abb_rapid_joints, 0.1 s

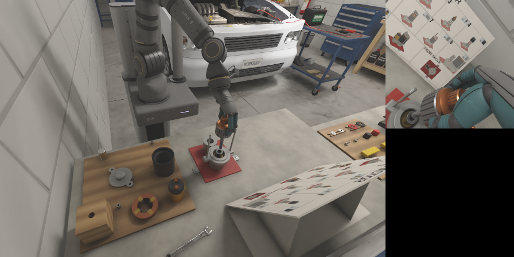R joints -21 1 5 122 -36 29 56, 451 148 1016, 0 0 -100, 100 -4 0, 44, tips 14 10 105, 18 66 105, 3 66 106. Torso joints 561. Base. Camera 799 -112 1379, -68 30 -67, 37 93 4
MoveAbsJ [-21.3,0.6,4.7,122.0,-36.2,28.8,56.1], vmax, fine, tool0;
g_MoveTo 43.8;
Set_thumb [13.9,9.8,104.8];
Set_index [17.7,65.9,105.4];
Set_middle [3.0,66.4,105.7];
Set_torso [561.1];
Set_base [0.0,0.0,0.0];

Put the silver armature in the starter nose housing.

MoveAbsJ [-21.7,1.3,5.1,121.1,-38.0,30.7,57.8], vmax, fine, tool0;
g_MoveTo 29.1;
Set_thumb [16.5,45.9,94.7];
Set_index [16.9,42.0,99.3];
Set_middle [4.2,52.7,102.0];
Set_base [0.2,0.0,0.0];
